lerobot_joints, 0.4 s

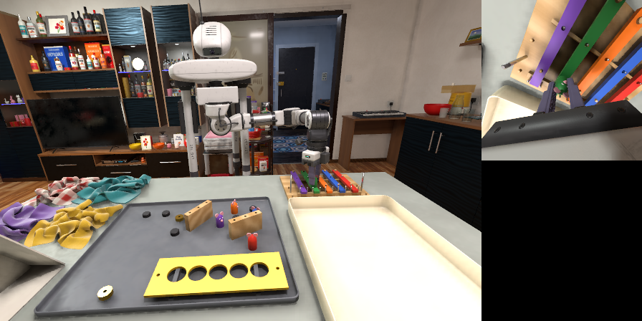R joints -85 92 84 102 87 95 132, 661 281 66, 1 1 -100, -50 86 0, 23. Torso joints 555. Base. Camera 1324 -146 411, -92 21 -33, 23 97 -4
{"j1.pos": -84.8, "j2.pos": 92.0, "j3.pos": 83.8, "j4.pos": 102.2, "j5.pos": 87.1, "j6.pos": 95.4, "j7.pos": 132.2, "grip.pos": 20, "t1.pos": 555.1, "forward.pos": 0.0, "left.pos": 0.0, "turn_left.pos": 0.0}

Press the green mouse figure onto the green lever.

{"j1.pos": -84.5, "j2.pos": 92.1, "j3.pos": 84.0, "j4.pos": 102.1, "j5.pos": 86.9, "j6.pos": 95.6, "j7.pos": 132.1, "grip.pos": 33, "t1.pos": 554.9, "forward.pos": 0.0, "left.pos": 0.0, "turn_left.pos": 0.0}
